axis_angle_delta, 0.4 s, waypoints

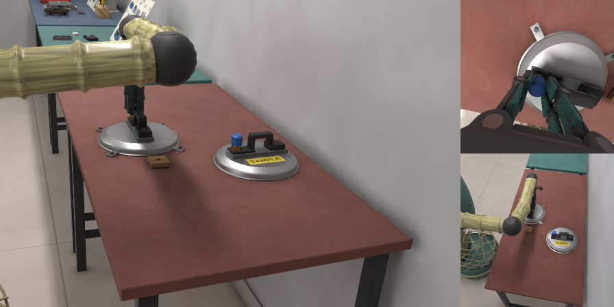R 672 145 92, 0 0 -100, -14 -99 0, 29. Camera 130 -1344 605, 48 79 -39, 87 -49 7

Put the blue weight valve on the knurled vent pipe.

position: 0.0 0.0 0.0; gripper: 3.9
